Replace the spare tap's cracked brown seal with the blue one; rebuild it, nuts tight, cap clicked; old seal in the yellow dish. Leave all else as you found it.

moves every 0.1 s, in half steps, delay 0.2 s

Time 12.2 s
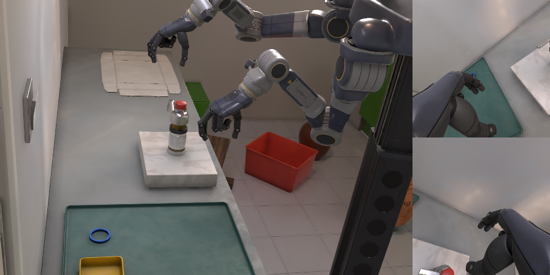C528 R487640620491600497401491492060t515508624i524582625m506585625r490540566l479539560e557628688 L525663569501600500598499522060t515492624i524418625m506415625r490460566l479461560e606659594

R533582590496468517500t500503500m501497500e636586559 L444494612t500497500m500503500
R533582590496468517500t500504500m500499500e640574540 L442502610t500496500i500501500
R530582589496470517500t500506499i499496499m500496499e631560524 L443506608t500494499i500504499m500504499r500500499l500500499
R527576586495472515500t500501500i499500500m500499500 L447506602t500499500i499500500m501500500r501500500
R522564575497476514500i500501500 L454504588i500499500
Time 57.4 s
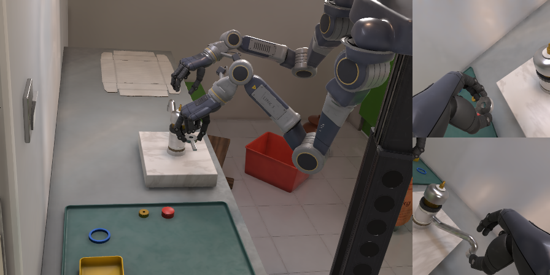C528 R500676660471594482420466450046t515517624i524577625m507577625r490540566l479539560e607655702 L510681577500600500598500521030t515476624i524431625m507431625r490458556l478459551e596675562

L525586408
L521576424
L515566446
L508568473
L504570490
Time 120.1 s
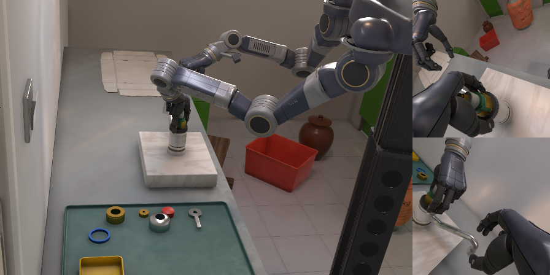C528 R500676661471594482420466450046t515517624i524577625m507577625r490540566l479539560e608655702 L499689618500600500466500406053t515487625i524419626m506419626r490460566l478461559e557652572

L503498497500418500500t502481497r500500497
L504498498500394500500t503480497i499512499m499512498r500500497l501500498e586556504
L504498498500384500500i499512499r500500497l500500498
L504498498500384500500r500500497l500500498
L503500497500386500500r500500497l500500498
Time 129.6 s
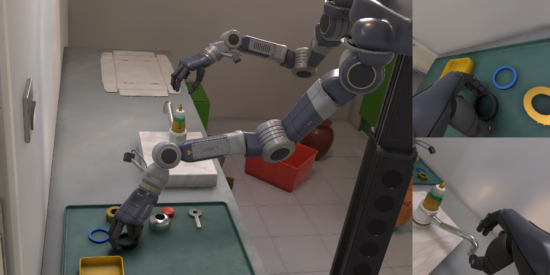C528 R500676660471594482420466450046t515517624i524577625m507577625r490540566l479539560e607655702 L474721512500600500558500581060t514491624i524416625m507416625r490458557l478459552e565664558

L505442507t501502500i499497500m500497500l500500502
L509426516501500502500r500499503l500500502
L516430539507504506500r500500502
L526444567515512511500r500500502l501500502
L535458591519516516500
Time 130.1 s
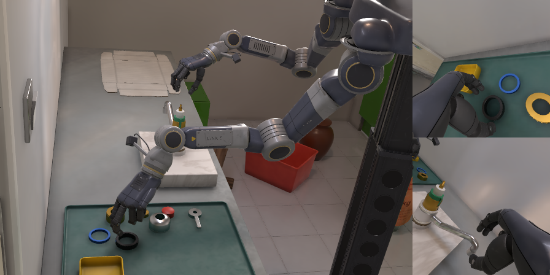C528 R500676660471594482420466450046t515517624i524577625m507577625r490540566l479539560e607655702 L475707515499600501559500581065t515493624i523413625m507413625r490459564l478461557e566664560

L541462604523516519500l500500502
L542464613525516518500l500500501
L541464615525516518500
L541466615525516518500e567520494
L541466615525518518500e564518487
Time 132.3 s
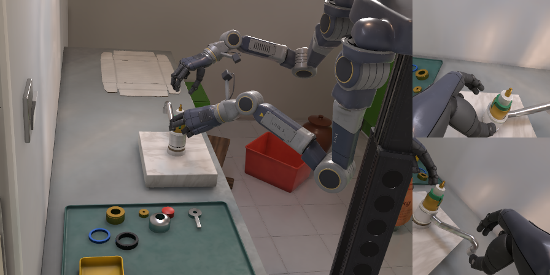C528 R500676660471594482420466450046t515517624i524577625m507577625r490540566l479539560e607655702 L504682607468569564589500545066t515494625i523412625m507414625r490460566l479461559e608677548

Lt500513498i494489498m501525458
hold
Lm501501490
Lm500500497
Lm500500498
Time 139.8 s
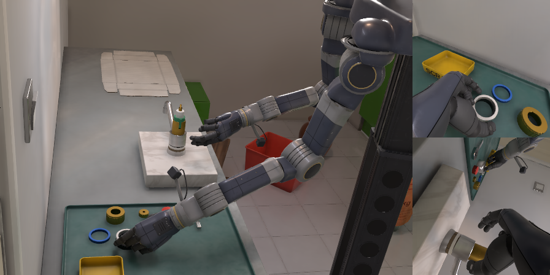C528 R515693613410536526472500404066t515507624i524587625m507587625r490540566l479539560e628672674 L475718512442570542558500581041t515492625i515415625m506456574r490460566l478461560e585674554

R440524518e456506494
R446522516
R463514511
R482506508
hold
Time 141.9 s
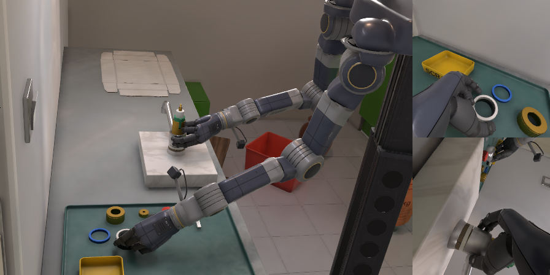C528 R500699617411536526472500404047t515516624i524579625m506577625r490540560l479540554e617674671 L475718512442570542558500581041t515492625i515415625m506456574r490460566l478461560e585674554

R503488501505500502500r499501498l500501498
R503476501510500504500 L502496499
R502454499508500503500 L503478501
R502438499t504549480r500501499l500501499 L503458503t499502500i500498500
R503422501 L507444517500502500500
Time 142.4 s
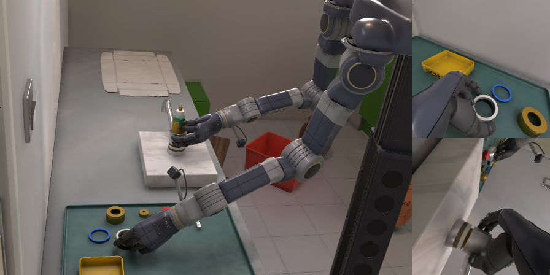C528 R500697617410534528472503404047t516516624i524579625m506577625r490542557l479541551e617674672 L475718512442570542558500581041t515492625i515415625m506456574r490460566l478461560e585674554

R503412501 L511440532500504500500t500501500
R504406500e458484528 L521452561500508500500
R504408500e456484525 L529468586500514500500
R502418506503498501500e456482525 L534476605501518502500
R497434514e461476531 L536480615503518501500
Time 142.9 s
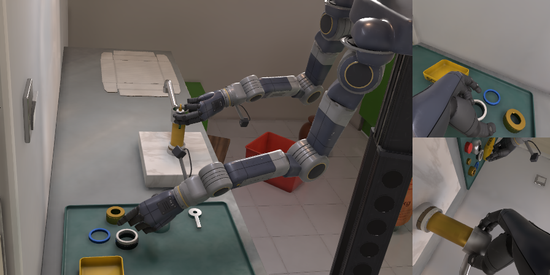C528 R500677618410534528472504404047t517516624i524579625m506577625r490542556l478542551e608670680 L477705519443570543561500579044t515493625i515413625m506456574r490460566l478461560e591675556

R490458539501490502500t502549480r500501500 L538482618500518500500
R486480566501482502500 L536482615500518500500
R488500587501478502500e510406615 L533482606502516499500
R493512594500478500500 L530484594502514499500
R496520597500478500500 L529484587500512500500
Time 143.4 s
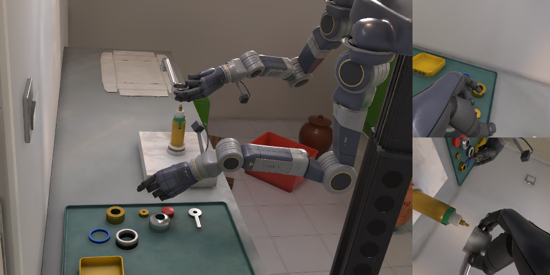C528 R498662625408533521479505402047t517516624i524579625m506577625r490543556l478542550e600659696 L486700549451570552573501569044t515493625i515413625m506456574r490460566l478461560e609677547

R504530598500476500500 L531484596500514500500
R509534596500476500500 L535484607502516499500
R510524578503482501500 L536484613502518499500
R507514549503488501500 L536486613500518500500
R504506520 L535492607501516502500
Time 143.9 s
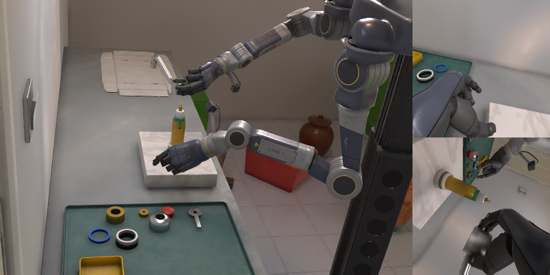C528 R497669651406534500501504400047t516516624i524579625m506577625r490543556l478542550e600618721 L495695577458570558581500558044t515493625i515413625m506456574r490460566l478461560e612677541

L532498595500514500500
Rt501549480 L524500570500512500500
L516502543502508499500
L508502518502504499500
hold
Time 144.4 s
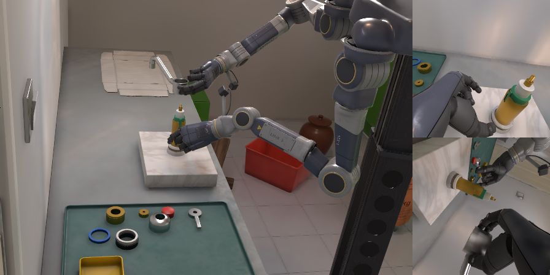C528 R498671657406534496506504400047t516516624i524579625m506577625r490543556l478542550e598610722 L503694604466570563588500547044t515493625i515413625m506456574r490460566l478461560e609678543

hold
L501498497
hold
R503496497
R502496495
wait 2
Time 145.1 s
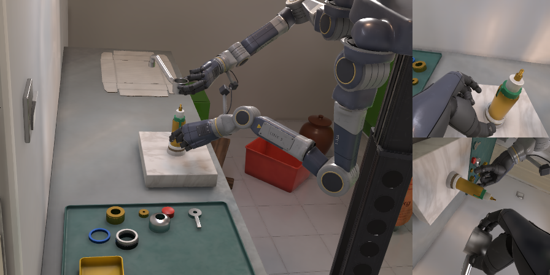C528 R498671657406534496506504400047t514516624i524579625m506577625r490543556l478542550e598610722 L504694607468570564589500545044t515493625i515413625m506456574r490460566l478461560e609678544

R503498497
hold
L500506504
L493518516
L488532529
L482540540
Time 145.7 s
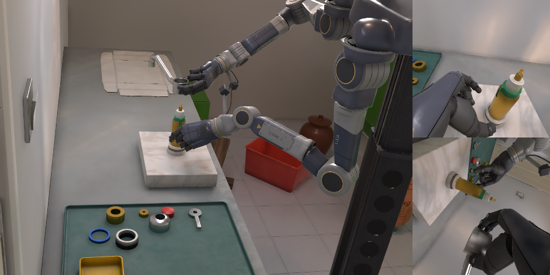C528 R498671657406534496506504400047t514516624i524579625m506577625r490543556l478542550e598610722 L504695607468570564589500545044t515493625i515413625m506456574r490460566l478461560e609678544

L483538537
L489528526499500503500
L496516512t500492500i500509500
R503498497501498502500 L499504503500500500500t500489500i500512500
L501498497t500490500i500505500
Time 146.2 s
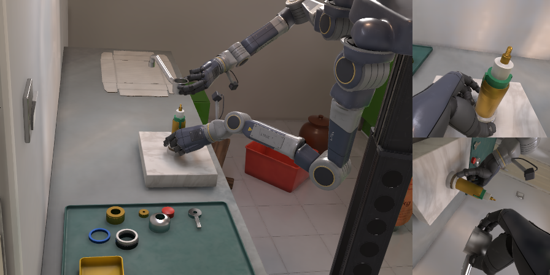C528 R498671657406534496506504400047t514516624i524579625m506577625r490543556l478542550e598610722 L499704616468570564589500545044t515493625i515413625m506456574r490460566l478461560e605677551

Lt500498500i501503500l501500499
Lt500496499i501507499m500500497r500500497l501500497
hold
Lt501493499i501508499m500500497r500500497l501500497
Lt501492499m500500497r500500497l501500497
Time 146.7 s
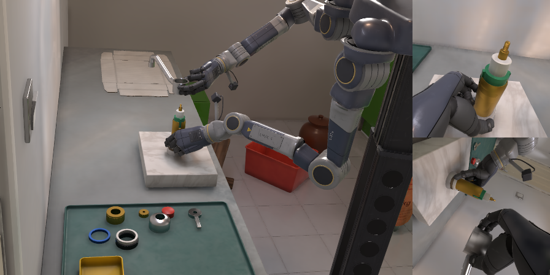C528 R498671657406533495507504400047t514516624i524579625m506577625r490543556l478542550e598610722 L499705617468570564589500545032t515486624i515422625m506456572r491460564l479461558e605677552

Lm500500497
Lm500500497r499500497l500499498
hold
Li500507499m500500497r500499498l500499499
Rt504549480i497472493m500475491
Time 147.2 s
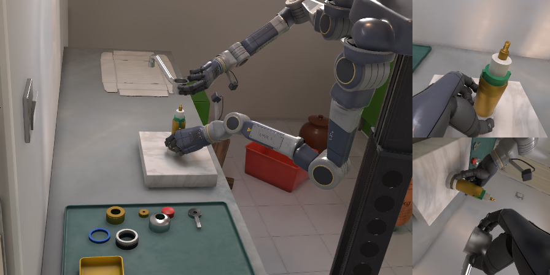C528 R498671657406533495507504400047t514516624i524579625m506577625r490543556l478542550e598610722 L499705617468570564589500545032t515486624i515422625m506456566r490460559l479460553e605677552

L502498495m500499498r500499499l500499499
hold
hold
L502496495r499499499
L503478497
L503456497
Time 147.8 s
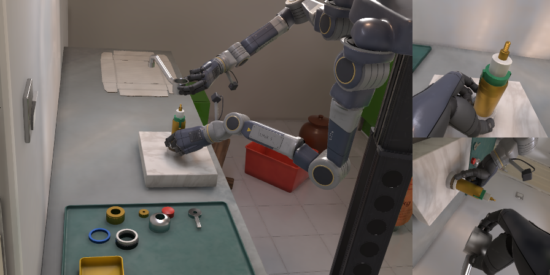C528 R498671657406533495507504400047t515516624i524579625m507577625r490543556l478542550e598610722 L499705617468570564589500545032t516486624i515422625m506455564r490459558l479459553e605677551

L503432497
L503416497e493496525
L503408497
L503408497
L501408497
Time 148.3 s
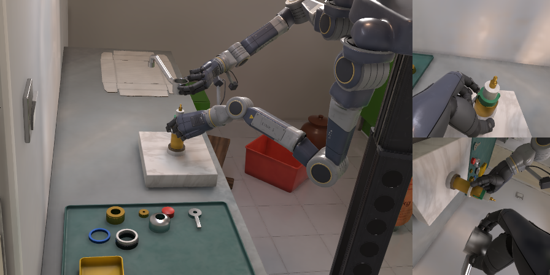C528 R498671657406533495507504400047t515516624i524579625m507577625r490543556l478542550e598610722 L499689617468570564589500545032t516486624i515422625m506455564r490458558l478459552e604677554

L500410496
L500422489
L498440479502498499500
L491462452502494499500
L484482420500490500500
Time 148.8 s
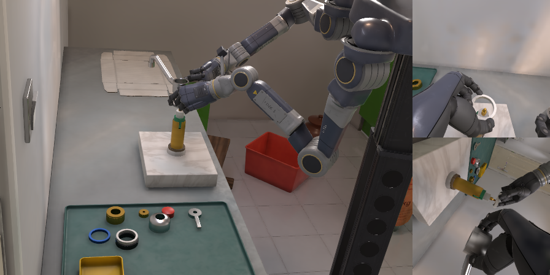C528 R498671657406533495507504400047t515516624i524579625m507577625r490543556l478542550e598610722 L499666615467570564589500545032t516486624i515422625m506455564r490458558l478459552e598675563

Rt505549479 L480502394500488500500
L477518380501486502500
L474536379501484502500
L476550382500484500500
L477558386500484500500
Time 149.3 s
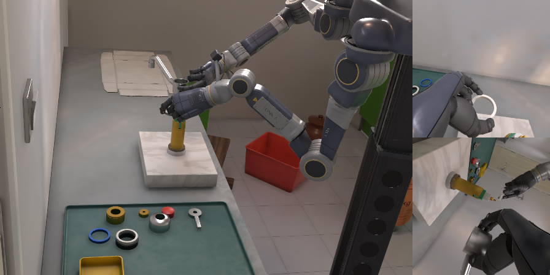C528 R498671656406533495507504400047t516516624i524579625m507577625r490543556l478542550e598610722 L492667587460569560583500556032t516486624i515422625m506455564r490458558l478459552e599676557

L478560388500484500500
L477560386500484500500
L477558386500484500500
L477558386500484500500
L477558386498484501500t499493500
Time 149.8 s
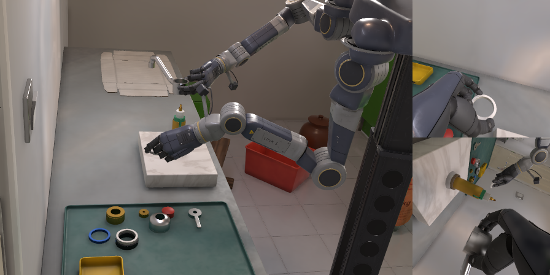C528 R498671657406533495507504400047t516516624i524579625m507577625r490543556l478542550e598610722 L486682559453570554575500566032t516486624i515422625m506455564r490458558l478459552e603677552

L475558387499484503500
L476556389501484502500e458494519
L477556393500484500500
L479552401500486500500
L484544420500488500500
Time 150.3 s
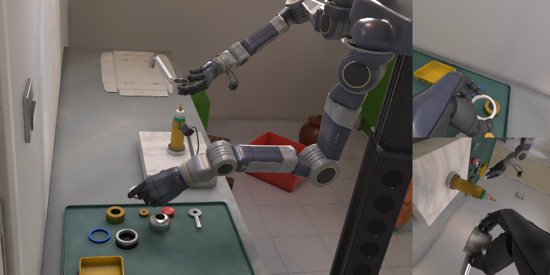C528 R498671657406533495507504400047t516516624i524579625m507577625r490543556l478542550e598610722 L479698528445569547565500576033t515486625i515422625m506455564r490458558l478459552e597677553

L491536447500490500500
L497538471
L499544487
L500540496498500501500
L502530499t501494500i501505500
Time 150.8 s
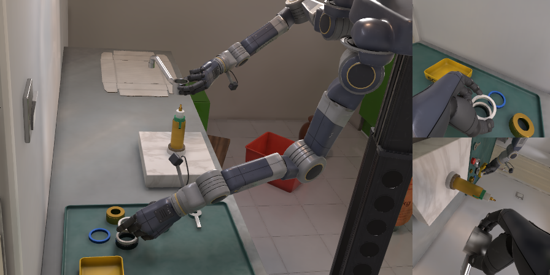C528 R498671656406533495507504400047t516516624i524579625m507577625r490543556l478542550e598610722 L475710512442569543558499581033t515486625i515422625m506455564r490458558l478459552e587675554

L504518498t500498500i500502500
Lt500501500i500499500
Lt500502500i500498500
Lt500503500i500497500
Lt500504500i500496500
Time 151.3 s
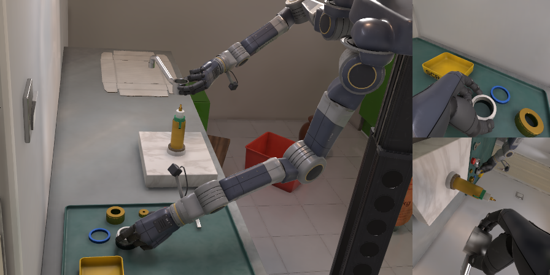C528 R498671656406533495507504400047t516516624i524579625m507577625r490543556l478542550e598610722 L475716512441569542558500581034t515487625i515421625m506455564r490458558l478459552e587675553

Li500495500m500501504r500500502l500502502
Lm500500506l501502503
Lm500500506r500501506l501502503
L502488499m500500505l501500504
L503470501m500501504r500501505
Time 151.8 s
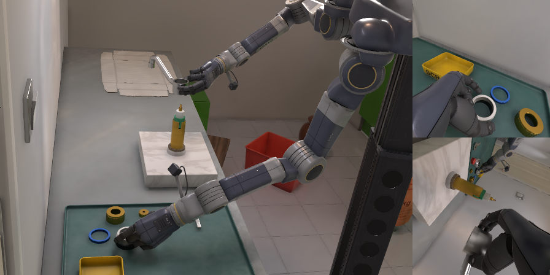C528 R498671657406533495507504400047t516516624i524579625m507577625r490543556l478542550e598610722 L475716512441569542558500581041t514491625i515415625m506456569r490459560l479461555e587675553

L505456511t500502500i500498500r500500502l500500503
L511450526500504500500r500500502
L519454551500508500500l500500501
L526468578500512500500
L532480599500516500500
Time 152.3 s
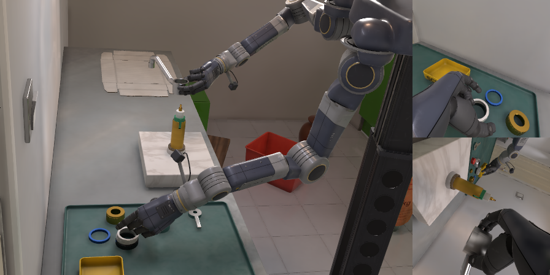C528 R498671656406533495507504400047t516516624i524579625m507577625r490543556l478542550e598610722 L476706516442569543560500580043t515493625i515413625m506457574r490460566l479461559e589675554

L536484608502518499500
L537484612502518499500
L536484615500518500500
L536484615500518500500
L536484613503516501500
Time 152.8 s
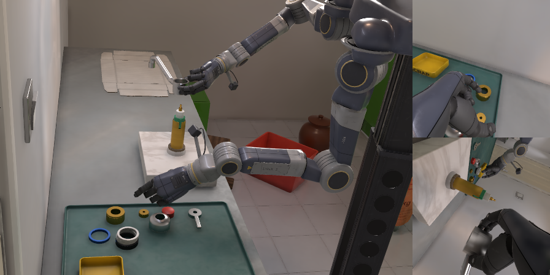C528 R498671657406533495507504400047t516516624i524579625m507577625r490543556l478542550e598610722 L485701545450570551571500570044t515493625i515413625m506457574r490459566l478461560e606677549

L537484612503516501500
L537484612500518500500
L536486613500518500500
L536488615502518499500
L537492610502518499500
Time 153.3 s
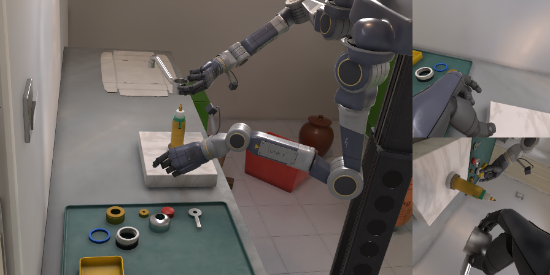C528 R498671657406533495507504400047t516516624i524579625m507577625r490543556l478542550e598610722 L495697577458570558581501558044t515493625i515413625m506457574r490459566l478461560e613677541

L533496601500516500500
L527500582500512500500
L519500557500508500500
L512500530500506500500
L506500510
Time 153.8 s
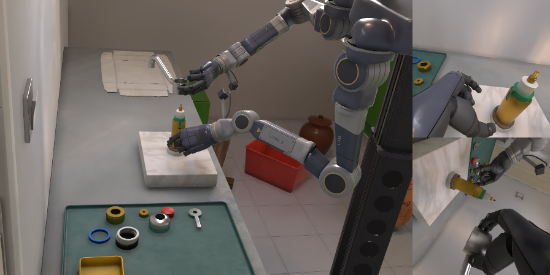C528 R498671657406533495507504400047t516516624i524579625m507577625r490543556l478542550e598610722 L503696604466570563588500547044t515493625i515413625m506457574r490459566l478461560e610677542

hold
hold
hold
L495512509
L489524522
L486536534
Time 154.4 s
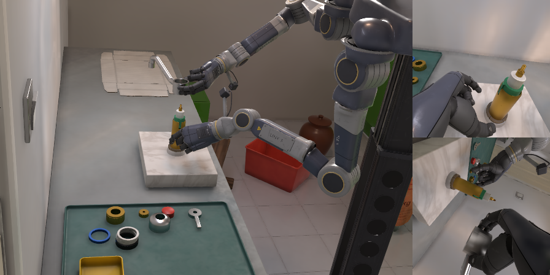C528 R498671657406533495507504400047t516516624i524579625m507577625r490543556l478542550e598610722 L504696607468570564589500545044t515493625i515413625m506457574r490459566l478461560e609677543

L483542537
L485536532
L491522521t500498500i500505500
R503496497 L497510508t500490500i500512500
hold
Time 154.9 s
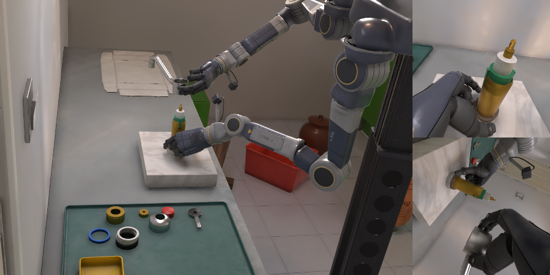C528 R498671657406533495507504400047t516516624i524579625m507577625r490543556l478542550e598610722 L499706616468570564589500545043t515493625i515414625m506457574r490459566l478461560e604677550

Lt500491500i500505500
Lt500501500
Lt501497499i501507499m500500498r500500497l501499498
Lm500500497
Lt501493499i501508499m500500497r500500497l501500497
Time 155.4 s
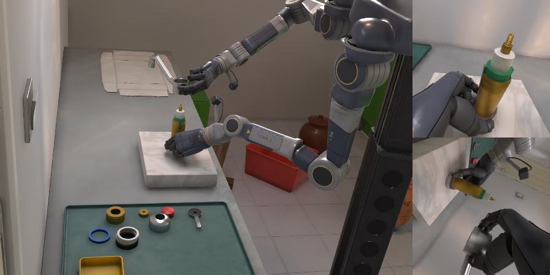C528 R498671657406533495507504400047t516516624i524579625m507577625r490543556l478542550e598610722 L499707616468570564589500545033t515488625i515422625m506457574r490459566l478461559e604677550

Lt500492499m500500497r500500497l500500498
Lm500500497l500500498
Lm500500497r500500497l500500498
L502494499
Rt503549480 L502478499t500493500m500500497r500499497l501499498
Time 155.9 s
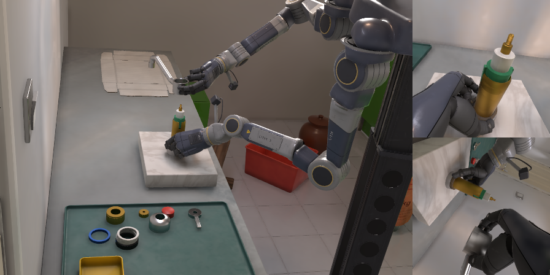C528 R498671657406533495507504400047t516516624i524579625m507577625r490543556l478542550e598610722 L499707616468570564589500545032t515487624i515423625m506457568r490460561l479460555e604677550

L504458498
L503436497e499498513
L501420497i500508499m500499499r500499499l500499499
L502412499
L501412497
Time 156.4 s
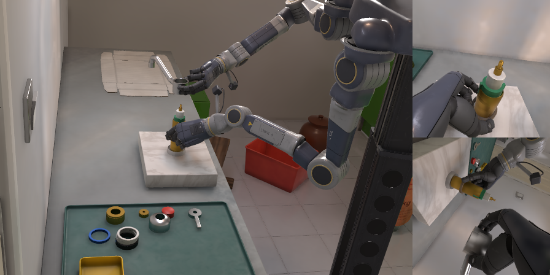C528 R498671657406533495507504400047t515516624i524579625m507577625r490543556l478542550e598610722 L499694617468570564589500545033t515487624i515423625m506456565r490459558l479459553e604677552

L501412497
L501414497
L502418495
L500424489
L494446470499496498500
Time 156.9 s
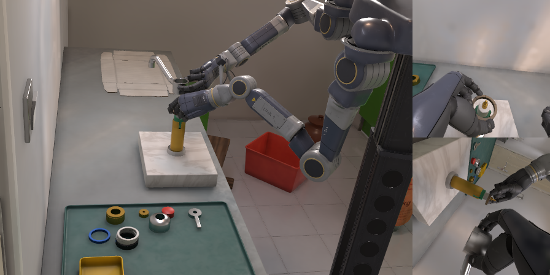C528 R498671657406533495507504400047t515516624i524579625m507577625r490543556l478542550e598610722 L499673616468570564589500545033t515487624i515423625m506456565r490458558l479458552e599676558

L489470448498492496500
L484488418496486495500
L478498394496482495500
L476512382496482495500
L475524381495480493500
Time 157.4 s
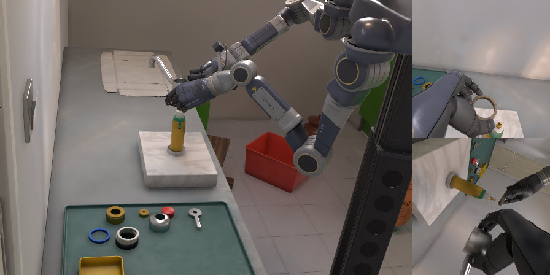C528 R498671657406533495507504400047t515516624i524579625m507577625r490543556l478542550e598610722 L496663602465572560585499552033t515487624i515423625m506456565r490458558l479458552e595675562

L476534382493480494500
L474540385493480494500
L474540385493480494500
L476540384495480493500e488498503
L476540384495480493500
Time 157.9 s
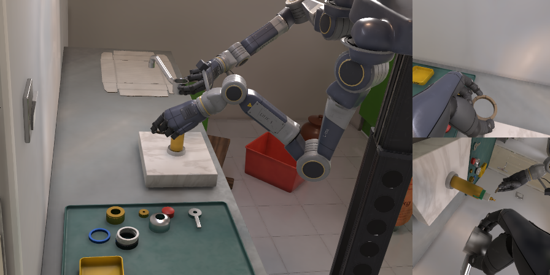C528 R498671657406533495507504400047t515516624i524579625m507577625r490543556l478542550e598610722 L488671570459577549574497567033t515487624i515423625m506456565r490458558l479458552e595675558

L474540385493480494500
L474538383493480494500
L474538385493480494500t499493499
L474540385493480494500
L476540384493480494500
